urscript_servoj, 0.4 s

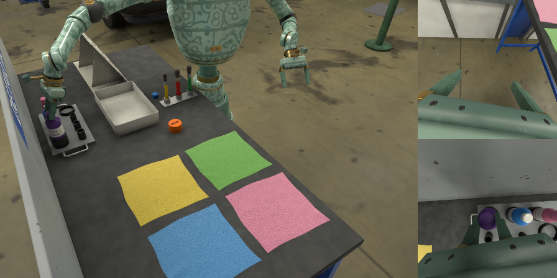R joints 72 71 -88 46 99 -65 63, 436 -741 166, 17 -34 -93, -90 -44 -1, 32. L joints -18 42 -5 128 36 -72 52, 382 328 109, 64 0 -77, 0 -100 0, 110. Torso joints 430. Base. Camera 1547 -421 885, -73 20 -65, 26 96 0
servoj([1.2585, 1.2319, -1.5351, 0.8101, 1.7264, -1.1325, 1.1073]) # right
rq_move(180) # right
servoj([-0.3086, 0.7341, -0.0922, 2.2365, 0.6262, -1.2501, 0.9126]) # left
rq_move(0) # left
set_torso([0.430])
set_base([0.000, 0.000, 0.0000])

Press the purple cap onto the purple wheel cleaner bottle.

servoj([1.2492, 1.2256, -1.5347, 0.8017, 1.7278, -1.1228, 1.1028]) # right
rq_move(134) # right
